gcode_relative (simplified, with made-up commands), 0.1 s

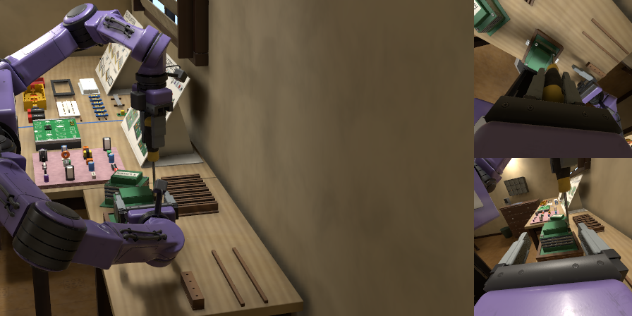R 379 -99 922, 2 100 0, 100 -2 0, 94. L 419 -21 1034, 0 0 -100, 36 -93 0, 33. Base. Camera 120 -1618 1591, 28 90 -35, 96 -29 2

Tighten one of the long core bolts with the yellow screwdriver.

T2 G91 G1 X0.4 Y-0.2 Z0.0 A0.0 B0.1 C-1.0 S0.0
